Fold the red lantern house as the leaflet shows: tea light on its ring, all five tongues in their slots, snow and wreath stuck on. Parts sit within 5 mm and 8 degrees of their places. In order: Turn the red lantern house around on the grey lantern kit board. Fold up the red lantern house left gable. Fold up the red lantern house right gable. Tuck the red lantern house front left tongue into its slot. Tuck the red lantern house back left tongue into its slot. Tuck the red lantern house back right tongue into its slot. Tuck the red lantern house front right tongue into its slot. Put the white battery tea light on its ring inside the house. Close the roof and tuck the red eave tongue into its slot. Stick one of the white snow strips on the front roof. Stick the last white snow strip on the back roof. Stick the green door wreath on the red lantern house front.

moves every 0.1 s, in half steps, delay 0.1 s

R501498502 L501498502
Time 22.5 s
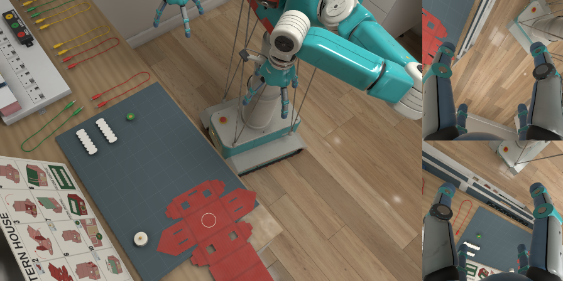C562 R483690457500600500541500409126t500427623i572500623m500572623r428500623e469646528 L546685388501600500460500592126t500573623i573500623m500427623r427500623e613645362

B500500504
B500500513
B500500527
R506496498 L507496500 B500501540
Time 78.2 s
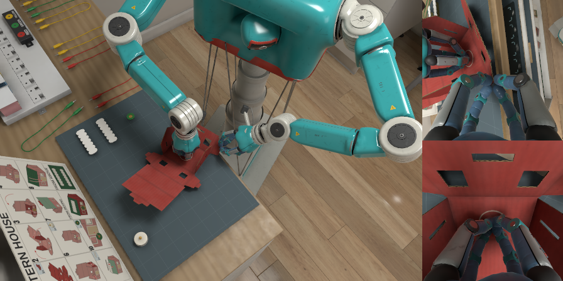C562 R490748373498600497523497403000t500496623i506500623m500504623r494500623e446680429 L519742377429571506532524592008t500511622i510500621m500490621r489500622e617673348

L492498503514490496500t500502502i504500502m500496502r497500501
L489498502514490496500i504500502m500495502
L492500503509492496500i504500502m500495502
Li501500500e492496498
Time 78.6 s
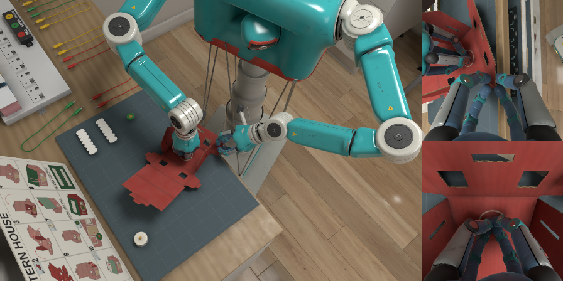C562 R490748373498600497523497403000t500496623i506500623m500504623r494500623e446680429 L517742377431572508525514596013t500513623i513500623m500487623r487500623e615674347

L500498500m500498501
hold
hold
R500498500500500500500
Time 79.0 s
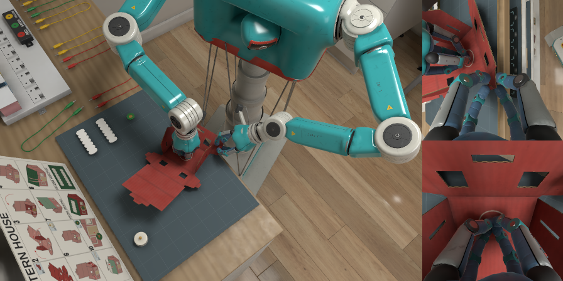C562 R490748373498600497523497403000t500496623i506500623m500504623r494500623e446680429 L517742378431572508525513596015t500514624i514500623m500485624r486500623e614673347

hold
Lm500501499
hold
hold
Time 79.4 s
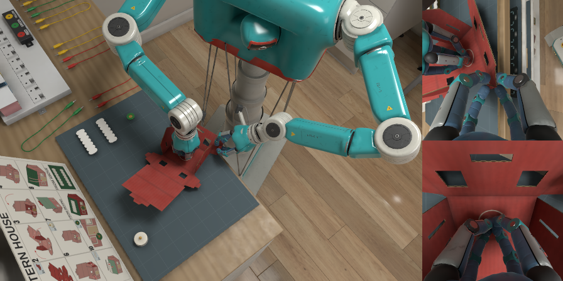C562 R490748373498600497523497403000t500496623i506500623m500504623r494500623e445680429 L517742377431572508525513596015t500514624i514500623m500485624r486500623e614673347

Rt500526479i465500468m500466468r535500468 Lt500500499
R499506503t500524481i467500471m500468471r534500471 L499498503503498498500m500502500
R499516503t500527478i464500466m500465466r536500466 L496498505507496496500
R498520504502500499500t500529475i462500461m500463461r538500461 L493498504511494495500
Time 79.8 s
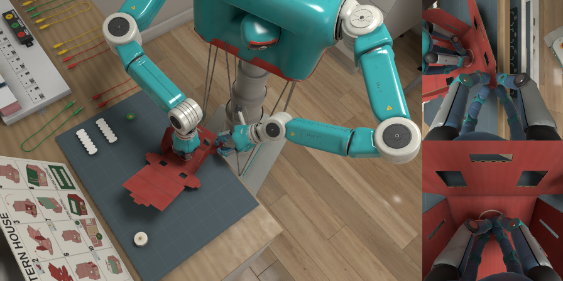C562 R490748373498600497523497403000t500496623i506500623m500505623r494500623e445680429 L517742378432573508524511596015t500514623i514500623m500485624r486500623e614673347

L492498503514494493500
Ri462500462 L493498500510494493500m500502499
L493498500t500499500m500502499
L496498501502500499500
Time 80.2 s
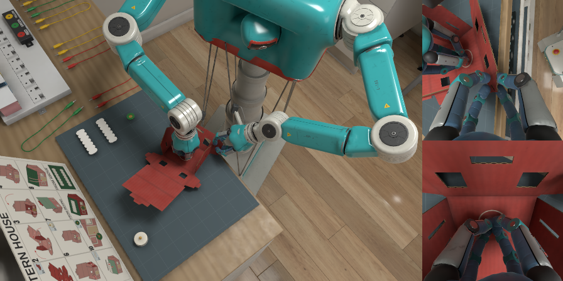C562 R490748373499600497524497403000t500496623i506500623m500504623r494500623e445681429 L516742378435575511520503598014t500514623i514500623m500486623r486500623e611671347

hold
hold
L500500500
hold
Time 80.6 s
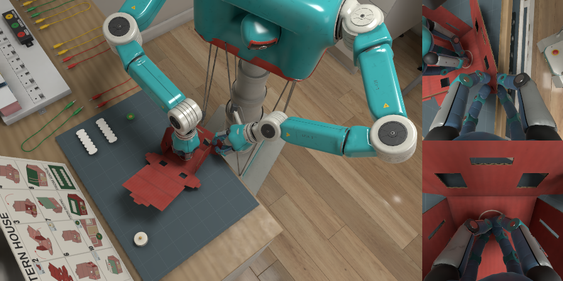C562 R490748373499600497524497403000t500496623i506500623m500504623r494500623e445681429 L516742378435575511520503598013t500513623i514500623m500487623r486500623e610671347

Lt500498499i496500498m500504498r504500498
Lt500494497i490500495m500510495r510500495
Lt500490495i485500492m500515492r515500492
Lt500490495i487500493m500514492r513500493
